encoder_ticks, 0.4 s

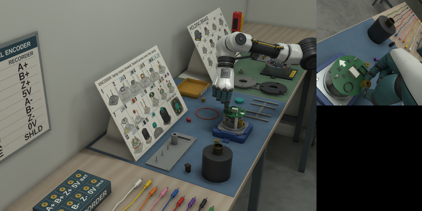R joints 34 31 71 60 -91 -62, 529 -382 110, -1 0 -100, 54 84 -1, 3, tips 13 34 124, 16 60 125, 7 43 70, -10 40 62, -21 40 56. Torso joints 453. Base. Camera 1256 756 797, -33 -82 -46, -93 37 0
2438,2406,2851,2734,1010,1343,3,13,34,124,16,60,125,7,43,70,-10,40,62,-21,40,56,453,0,0,2048

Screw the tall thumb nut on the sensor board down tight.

2266,2381,3097,2459,1195,1927,0,18,52,118,19,44,119,7,44,65,-10,41,58,-21,40,53,453,0,0,2048
